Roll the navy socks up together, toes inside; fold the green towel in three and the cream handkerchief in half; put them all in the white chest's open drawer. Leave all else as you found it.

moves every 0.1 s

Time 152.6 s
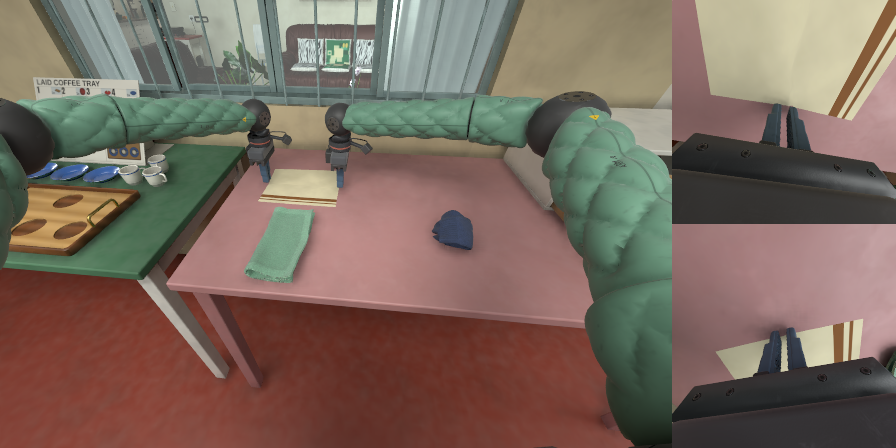C541 R502617437502600500489500401000e603539365 L436617445498600500489500401000e372534338

R507506499 L492508500
R501505499 L498505499
R498502499 L501502499
R495500499 L504500498
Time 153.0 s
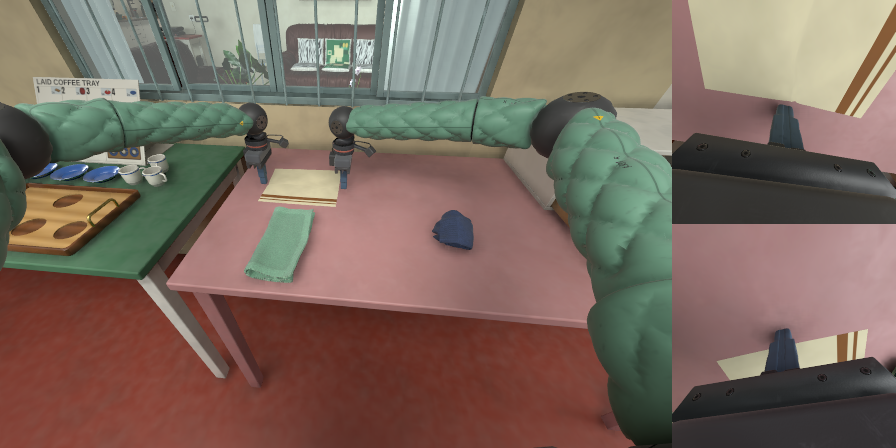C541 R504619437502600500489500401000e604540365 L434619445498600501489500401000e372535338

R492500499 L507500498
R491500500 L508500498
R491499500 L508499499
R492498500 L508497499
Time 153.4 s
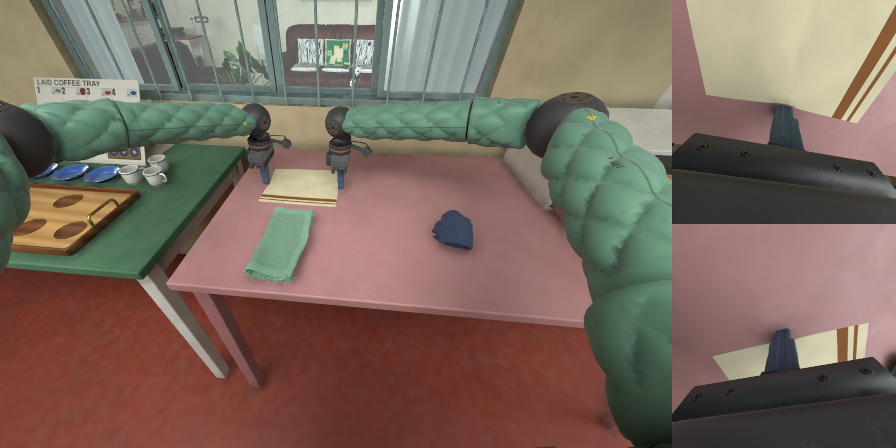C541 R501619438502600500489500401000e602540366 L437619445498600501489500401000e373535338

R494496500 L507496498
R496494499 L504493498
R497491499 L502491498500500499500
R498489499500500502500 L501489498500500498500
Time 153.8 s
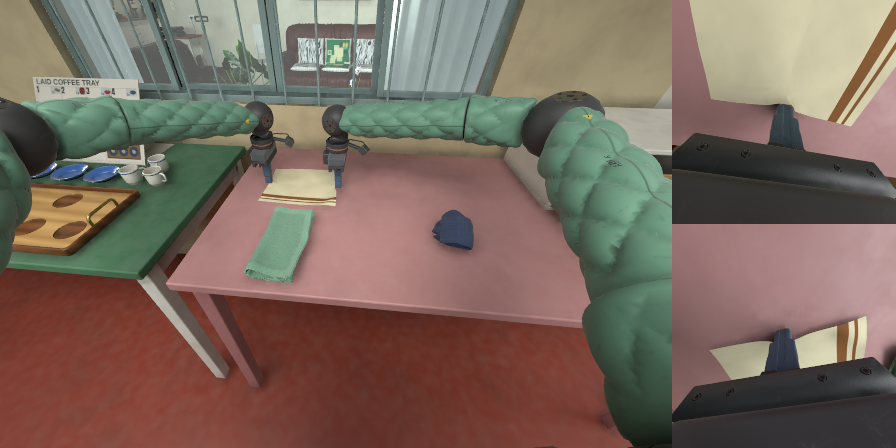C541 R499618438502600500489500401000e601539366 L439618444499600500489500401000e374534338

R499488499500500502525 L500488498499500498525
R500486499 L500486499
R500485499501500501540 L501485499500500499540
R496488500501500501538e489498504 L504488499501500500540
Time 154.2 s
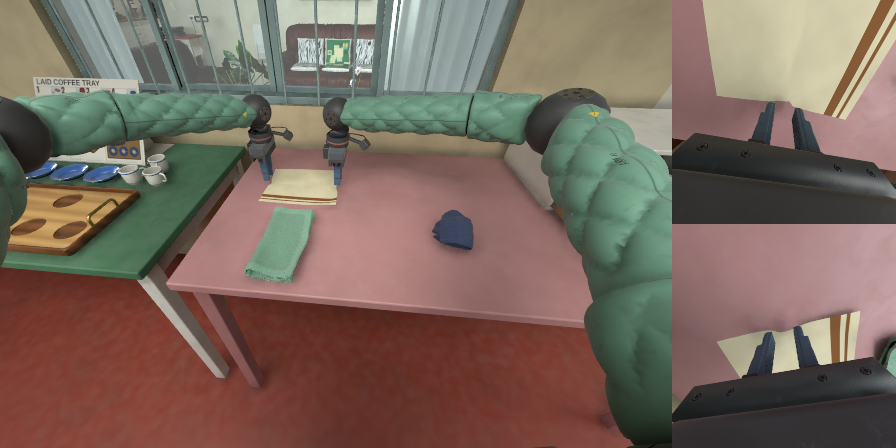C541 R499613438500600500489500401038e602538365 L439613444501600500489500401036e373533338

R492492500500500500540 L508492498500500500540
R488497500500500499525 L511498498500500500525
R489501500500500500500 L511502498
R492502500 L507502498
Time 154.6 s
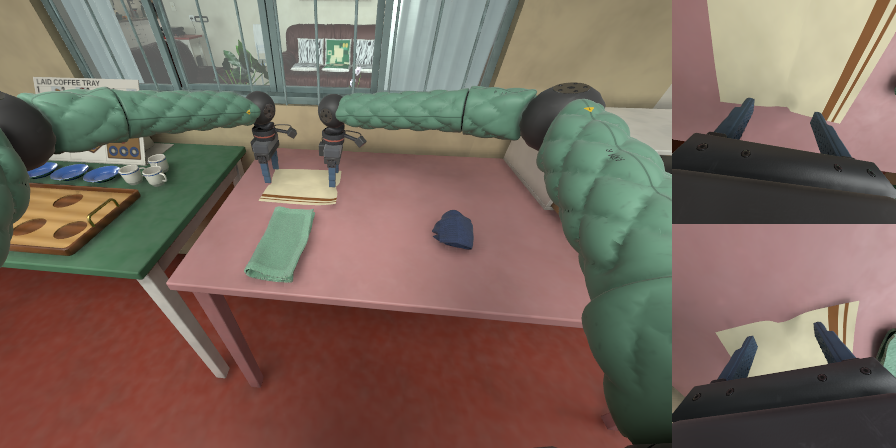C541 R495612438500600500489500401080e599536366 L443612444500600500489500401079e375532339

hold
hold
hold
hold
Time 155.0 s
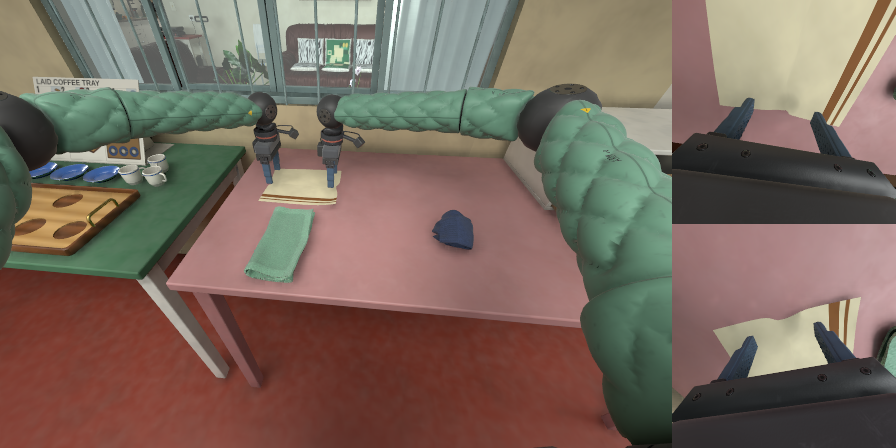C541 R494612438499600500489500401080e598537367 L444612444500600500489500401079e375532339

hold
R494504499500500500490 L502504497500500500480
R490509499500500500480 L503510495500500500463e509509506
R489514498 L503514495
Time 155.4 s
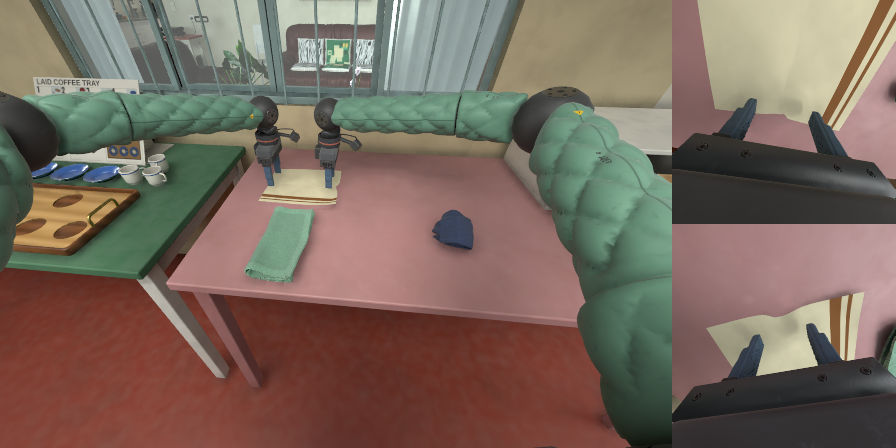C541 R492615438499600500489500401060e596538367 L445615443500600500489500401063e375532339

R493514499500500500489 L502514496500500500460
R496511499 L501512497
R499508499 L500508498
L500502499
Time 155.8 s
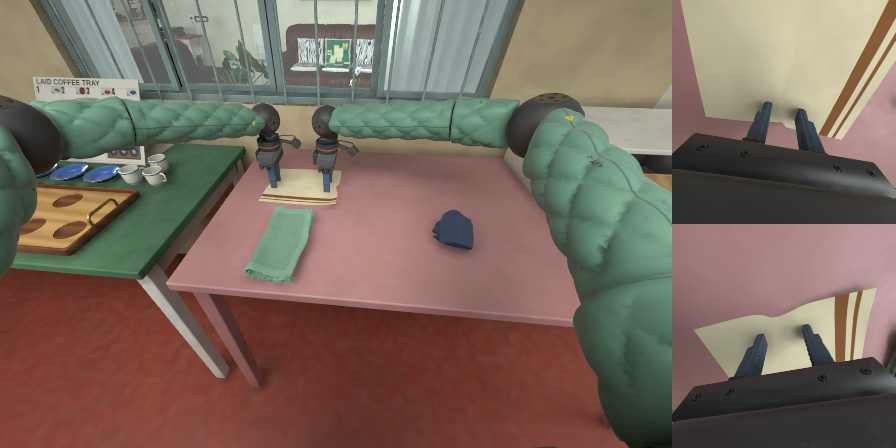C541 R490619438499600500489500401050e595541368 L445619443500600500489500401033e375534339

hold
hold
R500502499500500500490 L500502499500500500496
hold
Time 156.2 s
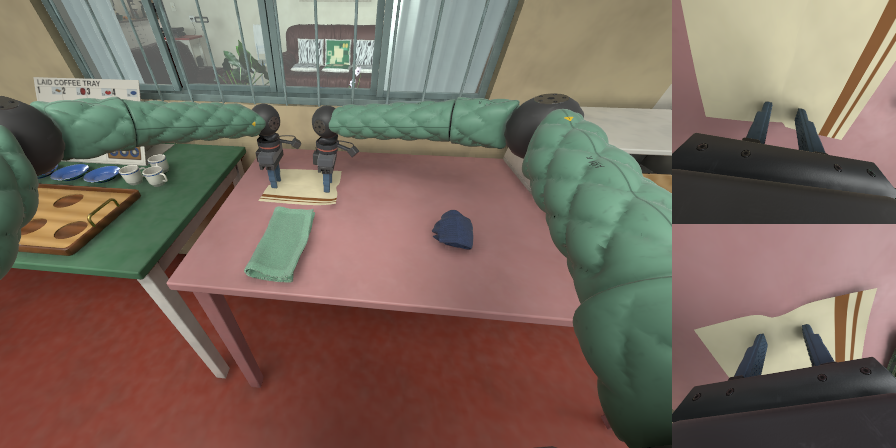C541 R490619439499600500489500401046e594541368 L445619443500600500489500401033e376535340

L500502499500500500495
R500502499500500500497
hold
hold
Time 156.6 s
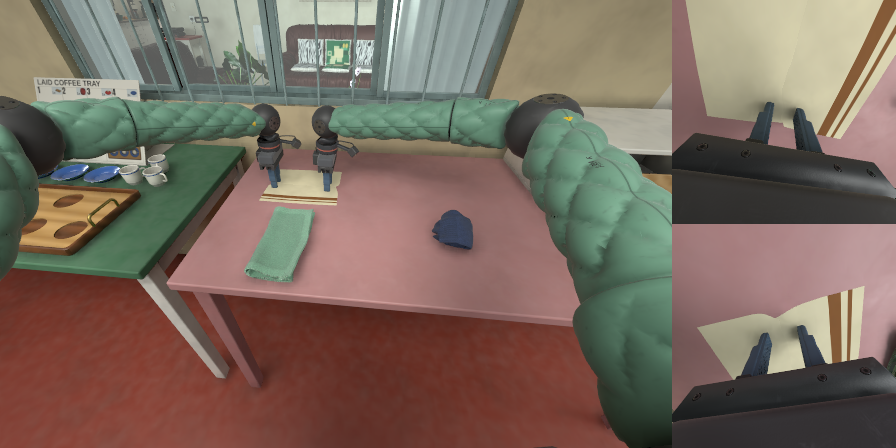C541 R490619439499600500489500401037e594541369 L445619443500600500489500401028e376535340

R500502499500500500490 L500502499500500500496
hold
hold
hold
R500502499500500500490
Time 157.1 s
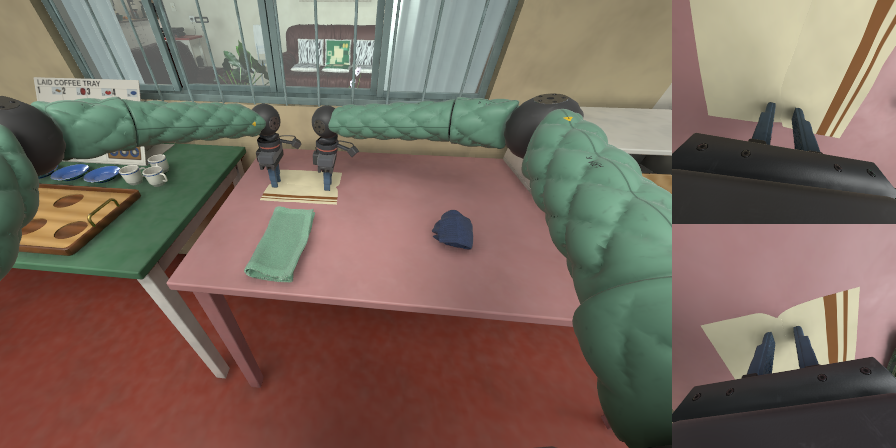C541 R490619439499600500489500401019e594541369 L445619443500600500489500401025e376535340

hold
R500502499500500500497
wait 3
R500501499 L500501499
R500499499 L500499499
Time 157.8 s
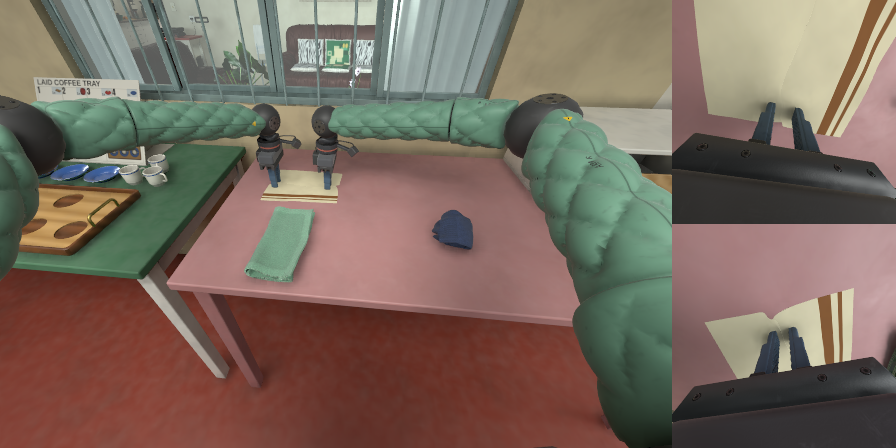C541 R490619439500600500489500401015e594541369 L445619443500600500489500401025e376535340

R500496499500500500503 L500496499
R501493497500500500512 L499493497500500500509
R501491492 L499491491
R502491485501500500523e500496500 L498490484501500500525
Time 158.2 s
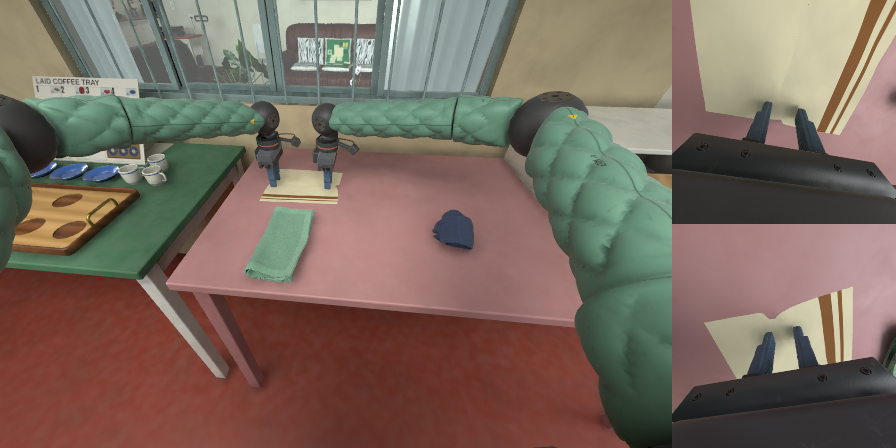C541 R491617436500600500489500401037e595540367 L445617440500600500489500401044e374533338

R502493478e503496499 L498493477
R502495474501500500519 L497495472501500499516
R502497472501500500500 L497497471
R502498473501500500505 L497497472501500500504
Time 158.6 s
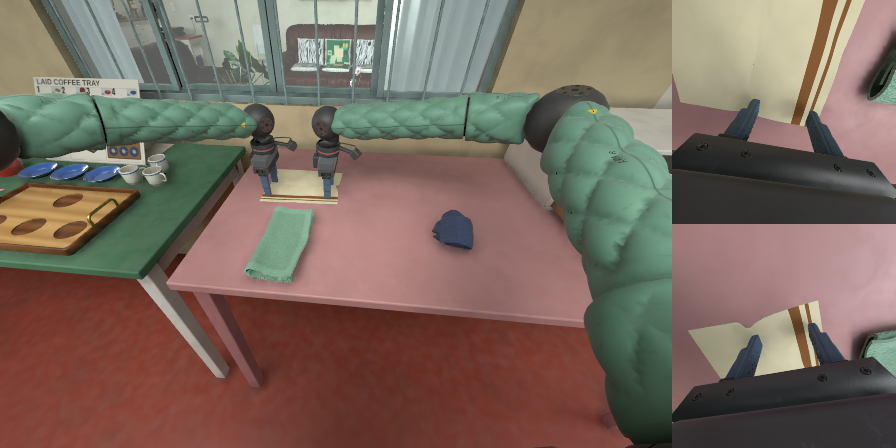C541 R492616427500600502489502401070e601537366 L444616430501600502489502401070e366530334

R502498480 L498498478
R502498486 L499498484
R501498493 L499499492
hold
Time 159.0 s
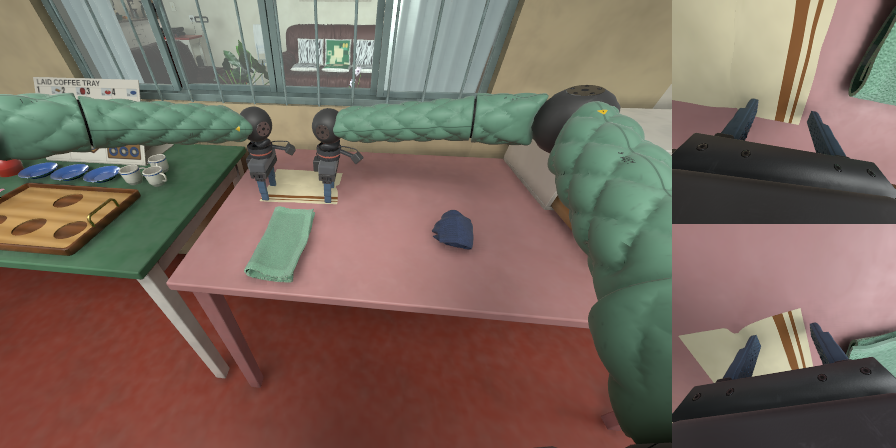C541 R492616422500600502489502401070e604537365 L444615425500600502489502401070e362529331

hold
hold
R500504498 L501503499
R500508498501500499500 L500508499
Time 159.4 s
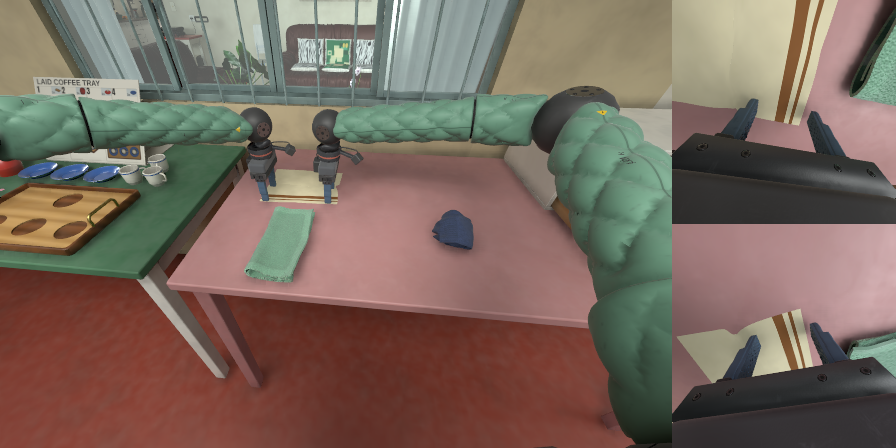C541 R492617422500600502489502401070e604537365 L444617425501600502489502401070e362530331

R500510498 L500510500
R499507500 L500507500
R500503501 L501503501
R500502502500500500494 L501501501501500500494
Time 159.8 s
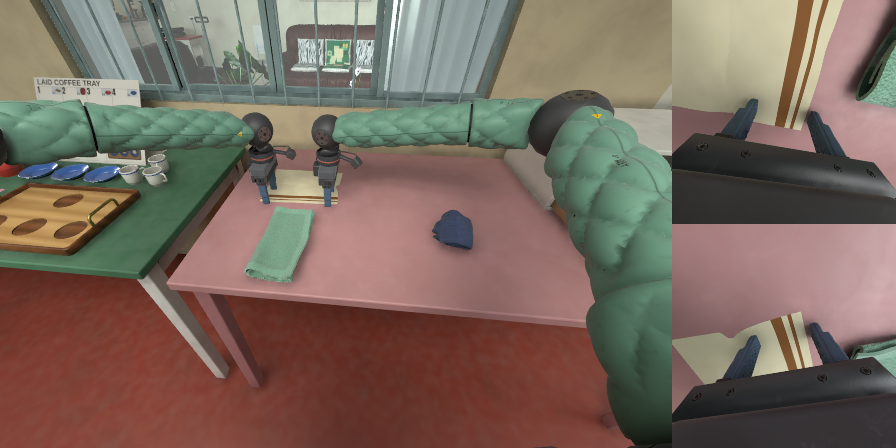C541 R492619422500600502489502401071e603539365 L444619426500600502489502401070e362532332

R501501503 L501501502
R501501504501500500487 L501501504501500500488
R501501505e492501503 L501501505
R501500505501501500494e492501503 L501500505501500500494e508505506
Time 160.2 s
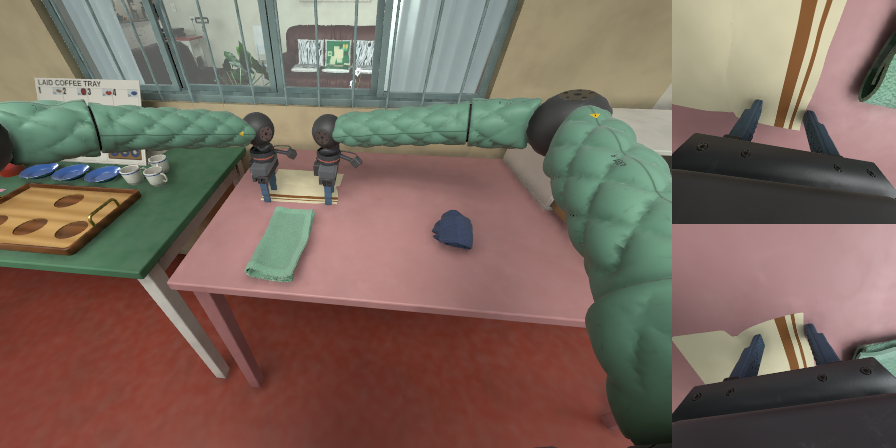C541 R492619424500600502490502401053e603539366 L444619427500600502489502401053e363532333

R501499505 L500499504e507503505
R501497504501500500497 L500497504501500500496
R501495503 L500495503
R500494502501500500495 L500493502501499500496
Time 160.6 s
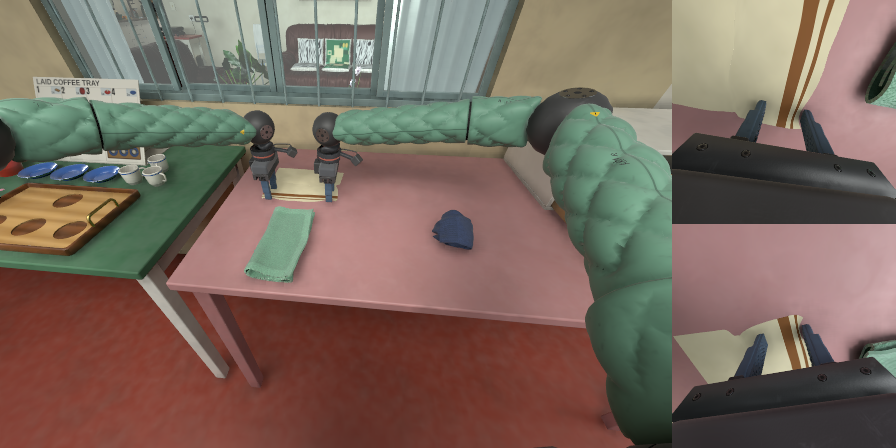C541 R492619425500600502489502401045e602538365 L444619428500600502489502401045e364531332

R500493502501500500496 L500492502500499500497
R500493502500500500497 L501493502500500500497
R501494503 L501494503
R501495503500500500495 L500495503501500500492
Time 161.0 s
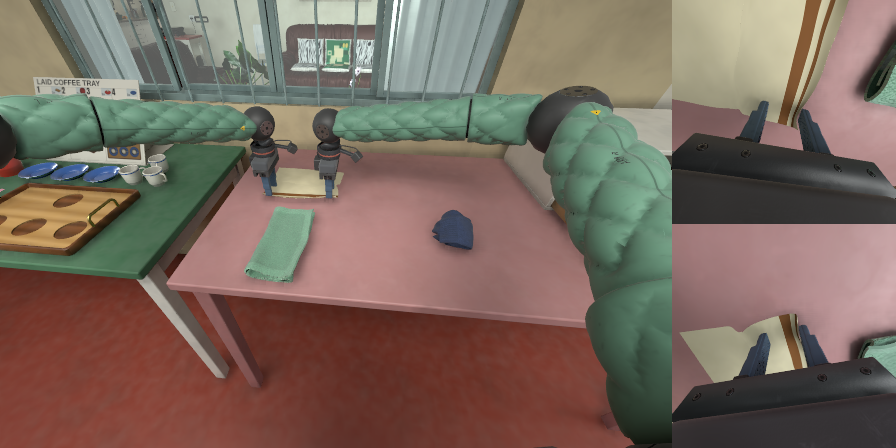C541 R493617426500600502489502401038e602537365 L444617430500600502489502401038e365530333

R501495503 L500495502
R500495501 L501496501
R500496500 L501496501
L500498500
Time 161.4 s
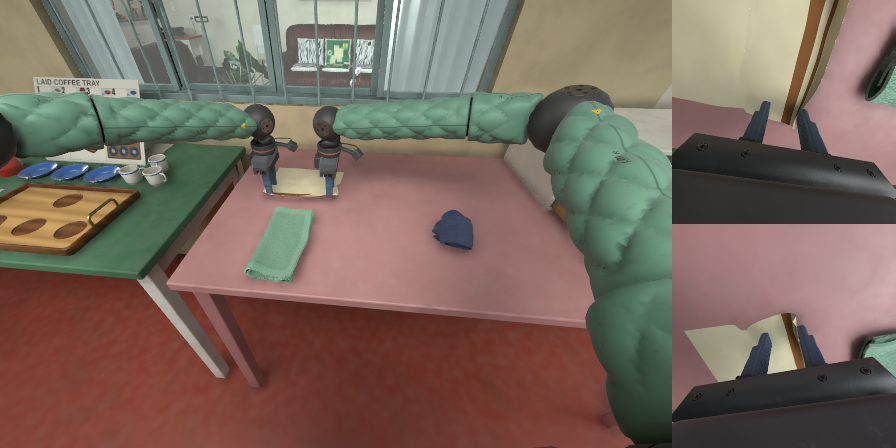C541 R493616427500600502489502401038e602537365 L444615431500600503489503401038e366530333

hold
hold
R500502499499500500500 L500502498499500500500
R500505498499500500492 L500505497498500500492
R500507496 L500506496
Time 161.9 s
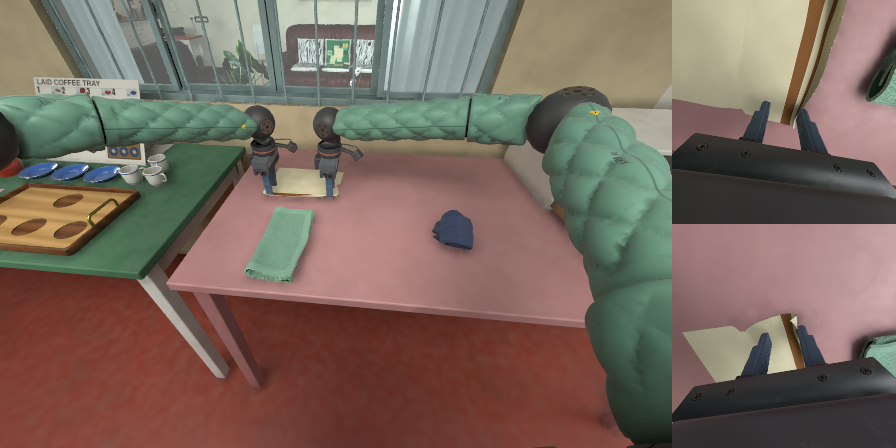C541 R493617427500600501489501401038e602538366 L444617430500600501489501401038e366531334

R499505495500500500478 L500504495500500500478
R499501493 L499501493
R499499492500500500484 L499500492500500500484
R499498491 L499499492
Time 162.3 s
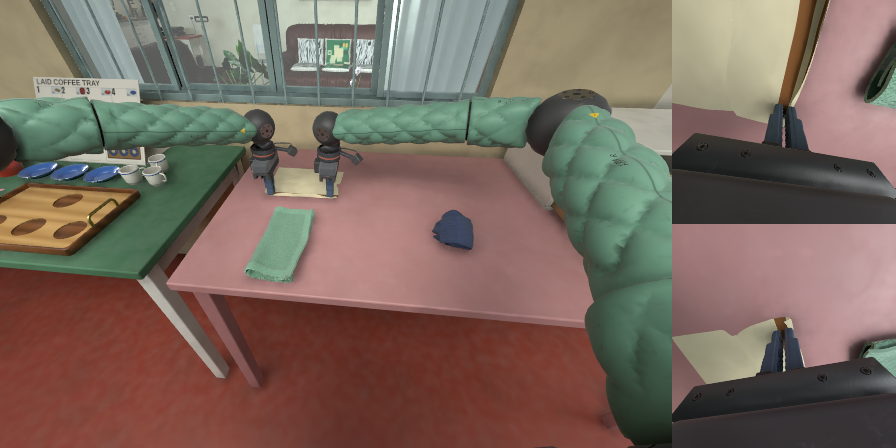C541 R493619425500600501489501401000e603539365 L444619428500600501489501401000e365531333

R499499491 L499499492
L499498494
hold
hold
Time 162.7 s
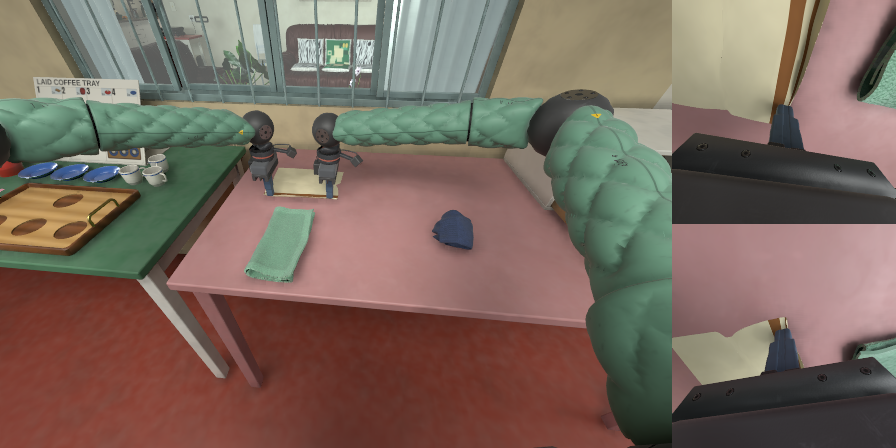C541 R492619423500600501489501401000e603539365 L444619426500600501489501401000e363531332

hold
R500493499
R500488499499500500500
R500485499e493496502
R500486498500500500520
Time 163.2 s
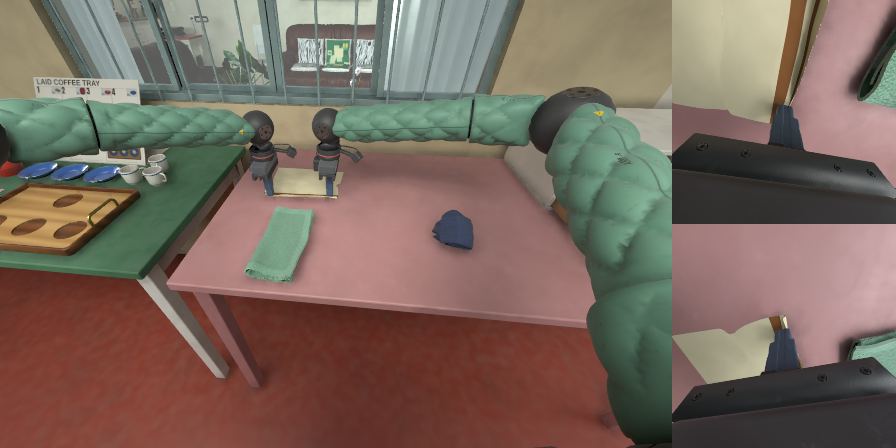C541 R492615423500600500489500401000e603537365 L444618426500600501489501401000e363531332

R499489497500500500500
R500492495500500500539
R499496494
R500498493
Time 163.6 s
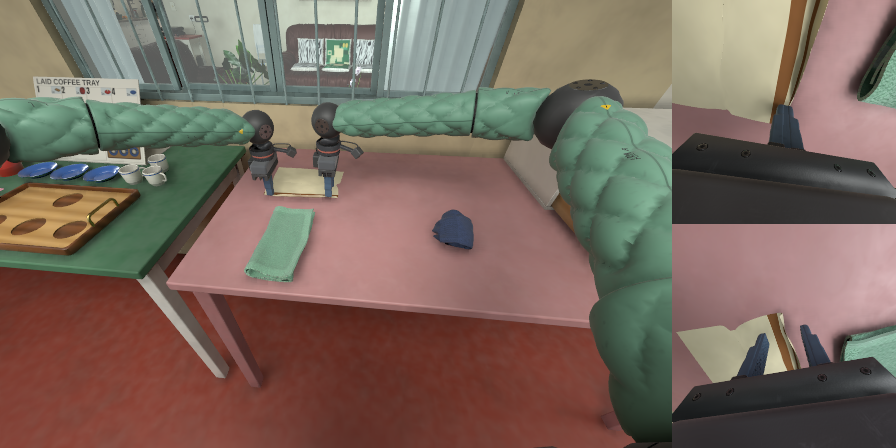C541 R492612421500600500489500401045e604535365 L444618426500600501489501401000e363531332

R499499494
R500499497
hold
hold
hold
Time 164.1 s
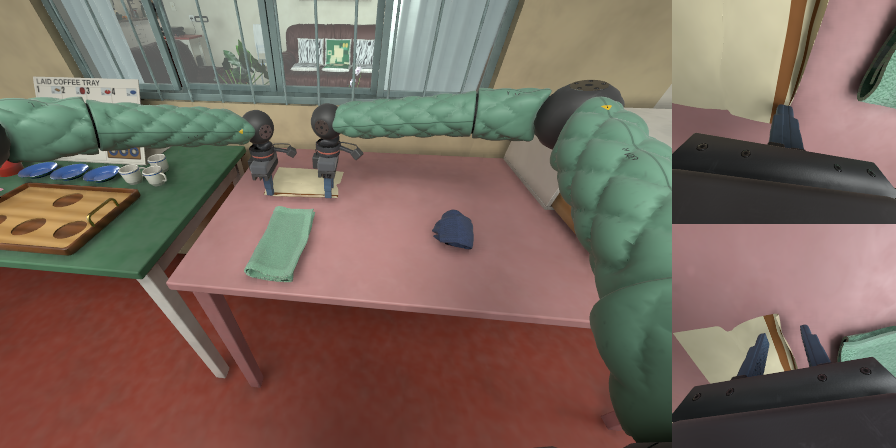C541 R492612420500600500489500401045e604535364 L444618426500600501489501401000e363531332

R498504500500500500495 L500494499
R496510501500500500489 L500489499499500500500
R496513501 L500485499
R498511500500500500491 L500486499500500500515e506499504
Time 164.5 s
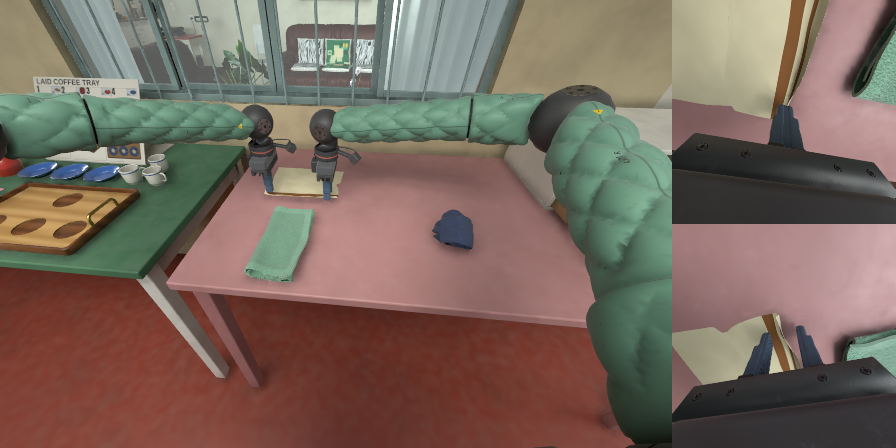C541 R491617421500600500490500401028e603537365 L444614426500600500489500401000e364530332

R500507499 L500489497e505498503
R500503499500500500486 L500493496500500500532
R500501499 L499497495
R500500499500500500486 L499499495500500500506
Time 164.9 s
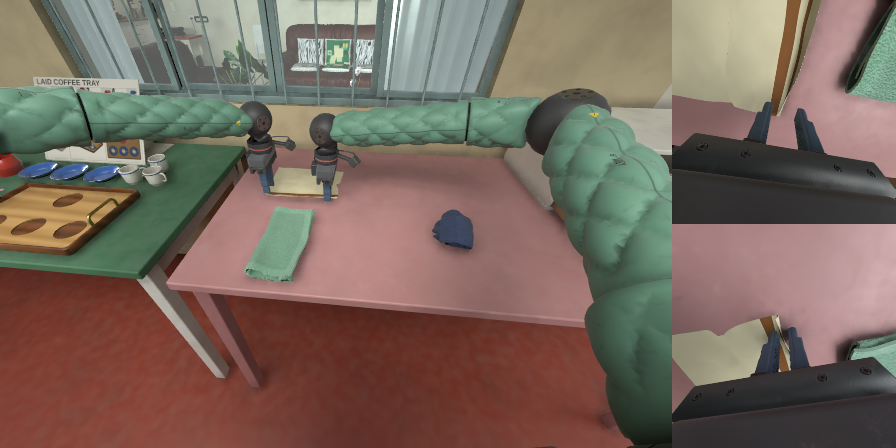C541 R491619421500600500490500401004e602538366 L444613425500600500489500401036e363527331

L500502496
L501503497
L500502498
L500501499
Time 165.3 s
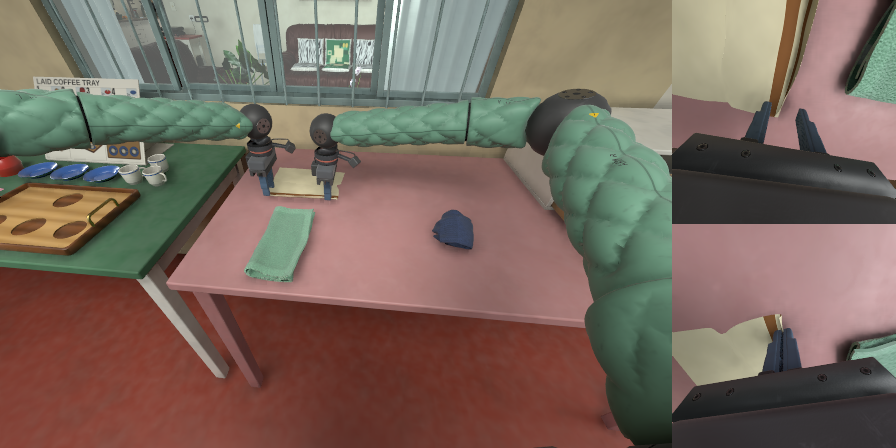C541 R491619421500600500490500401002e602538365 L444614424500600500489500401036e362528331

hold
hold
hold
L504502498
L507507497500500500494
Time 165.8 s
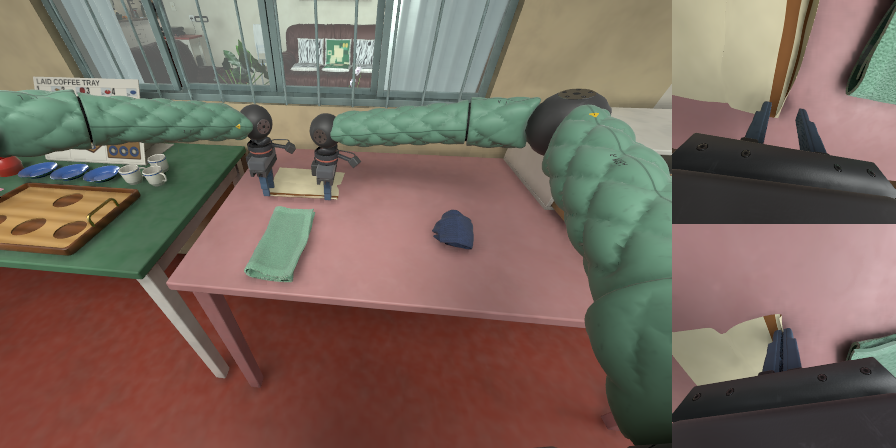C541 R491619421500600500490500401002e602538365 L444615424500600500489500401036e363528331

L508509498
L505508499
R500498499 L502505499
hold
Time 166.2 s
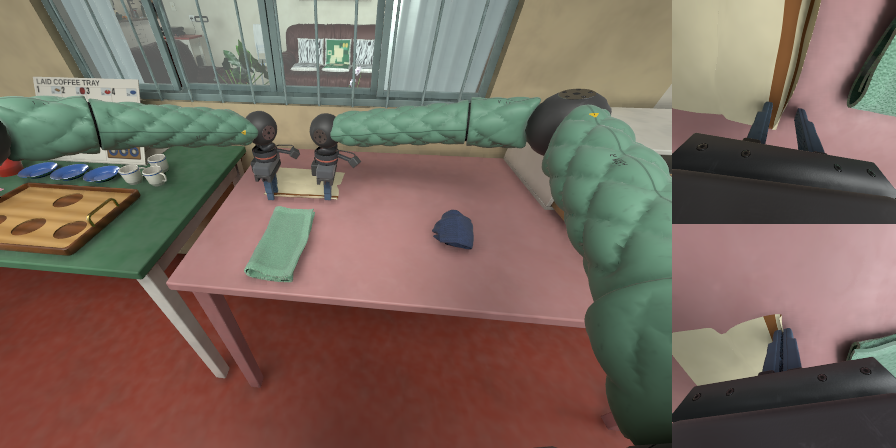C541 R491619421500600500490500401002e602538365 L446619424500600500489500401030e364530332

hold
L500498499500500500486
hold
L500498499500500500484
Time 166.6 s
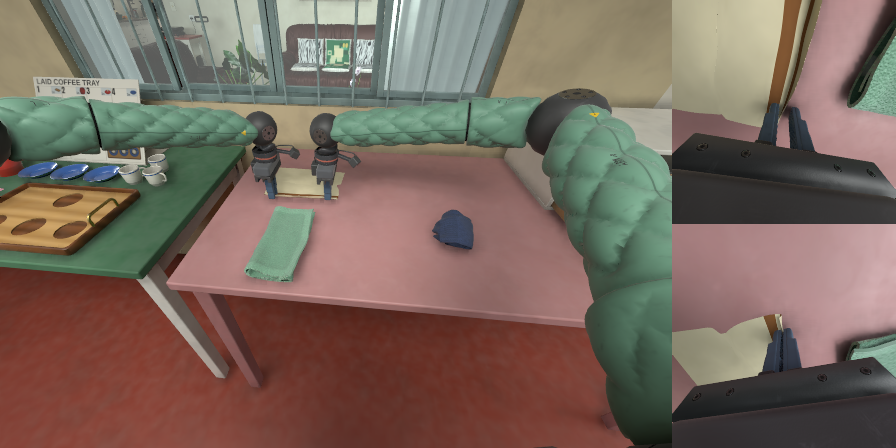C541 R491619421500600500490500401002e602538365 L446619424500600500489500401016e364530332

hold
hold
hold
L500499499
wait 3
R500495500 L500495500
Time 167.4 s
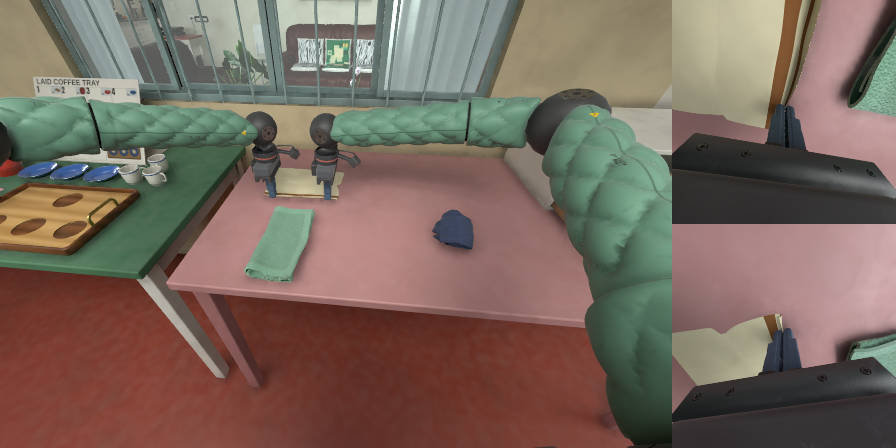C541 R491619421500600500490500401002e602538365 L446619424500600500489500401001e364530332

R500490500 L500490500
R500483502 L501483502
R501477503e495493501 L501477503
R501471506e494491501 L501470506
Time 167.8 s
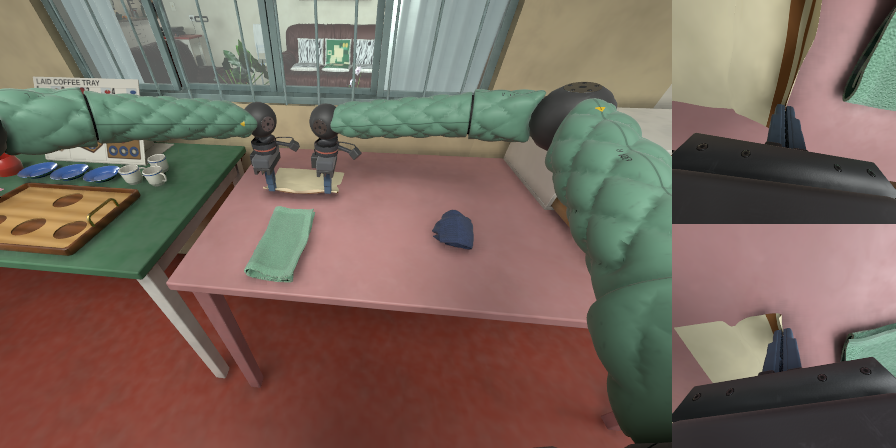C541 R491612422500600500490500401002e602536365 L447612425500600500489500401001e364528332

R501467509e491490502 L501466509
R501464513e490490502 L501464513
R502464515e489489502 L502464515
R503464518 L503465518
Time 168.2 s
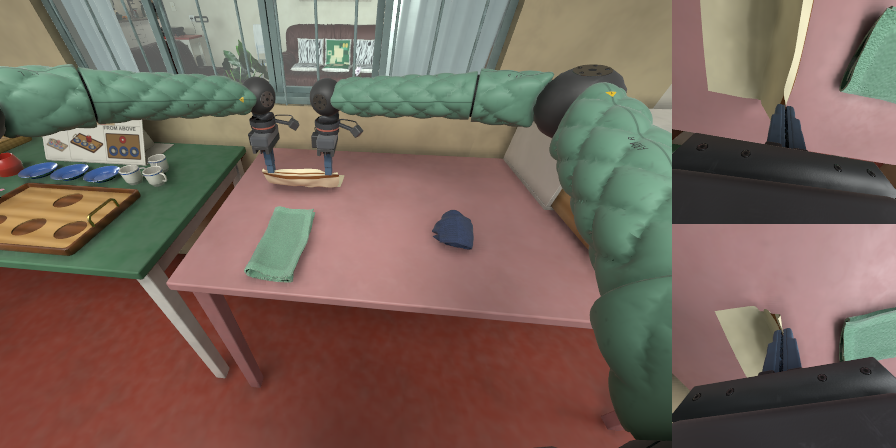C541 R492598428500600500490500401002e601529365 L447598431500600500489500401001e368522333

R502465520 L503465520
R502470520 L502470520
R502475519 L502474518
R502481514 L501481514
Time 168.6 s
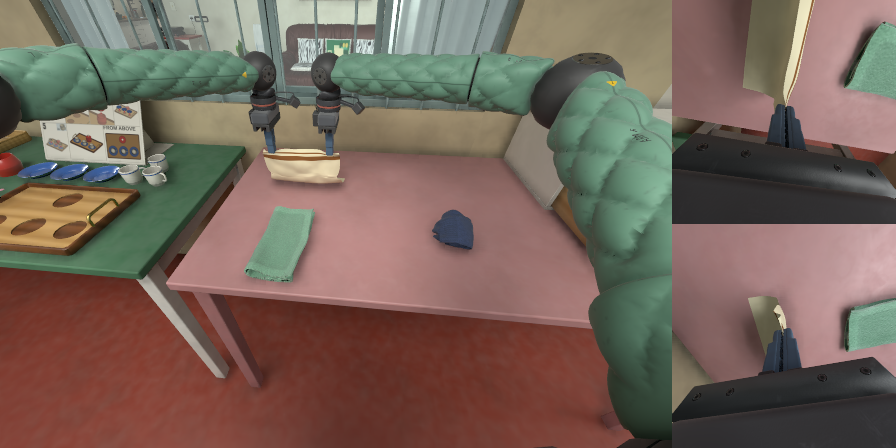C541 R493587436500600500490500401002e598525365 L448586439500600500489500401001e374519335

R501486509 L502487509
L501493503
R500497500
L499498499
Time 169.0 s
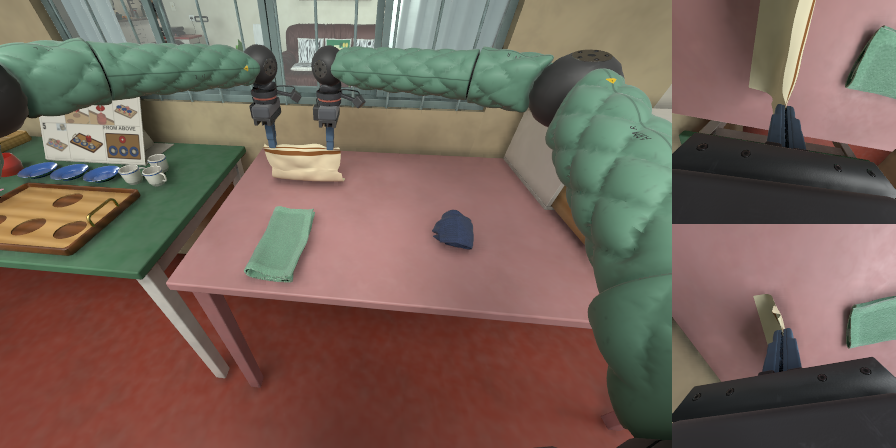C541 R493584438500600500490500401002e597524365 L449584441500600500489500401001e376518336

hold
hold
hold
hold
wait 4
